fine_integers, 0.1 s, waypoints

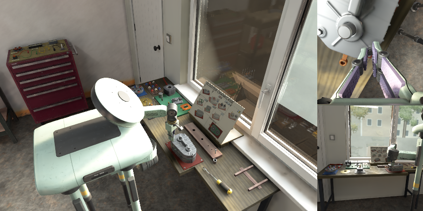R 507 210 97, 0 0 -100, -92 -40 0, 8. Base. Camera -6 -764 1209, 32 73 -60, 90 -43 -4
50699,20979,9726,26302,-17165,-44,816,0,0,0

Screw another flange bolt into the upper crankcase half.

50736,20887,9725,18195,-25606,-36,728,17,41,1
